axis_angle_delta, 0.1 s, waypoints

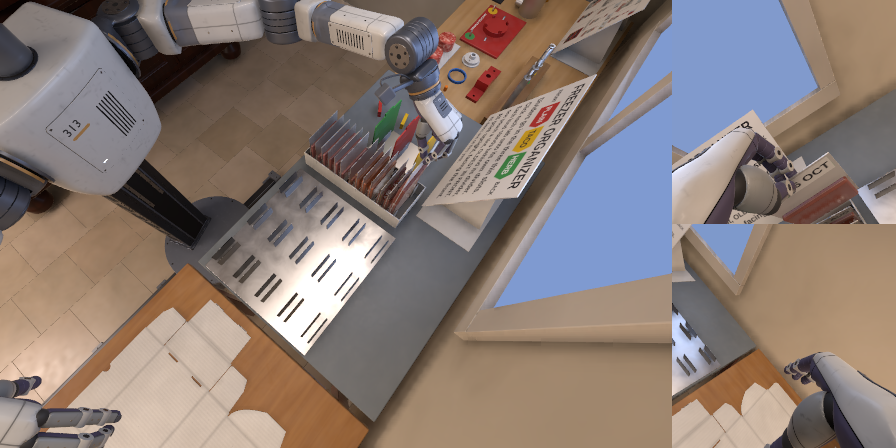R 450 -401 465, 0 0 -100, 100 0 0, 96, tips 15 -12 123, 21 106 124, 4 106 125, -13 107 122, -28 104 102. L 779 216 326, 3 -12 -99, -95 29 -7, 0, tips 15 -42 123, 24 -52 125, 6 -52 125, -10 -43 56, -22 -42 51. Base. Camera 730 -209 906, -12 33 -94, 93 37 1

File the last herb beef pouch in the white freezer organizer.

right position: -0.1 0.0 0.0; rotation: 0.71 -0.68 0.17 0.1
left position: 2.3 1.7 -3.9; rotation: 0.93 -0.35 -0.07 2.9; thumb: 0.6 -4.0 -2.5; index: -0.6 2.0 -1.0; middle: -0.3 2.3 -1.6; ring: 0.0 0.0 0.0; little: 0.1 0.1 0.1
base: 0.0 0.0 0.0
